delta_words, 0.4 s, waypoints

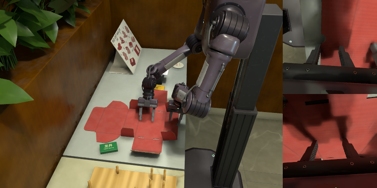R 15 1009 1096, -9 86 -50, 99 1 -17, 60. L 177 997 1071, -13 99 2, -98 -13 17, 44. Base. Camera 1027, -1 60 80, 100 2 0

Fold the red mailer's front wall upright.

R right 9 down 10 near 2 tipright 1 open 1 L left 14 up 17 away 3 tipleft 1 close 3 B500500500
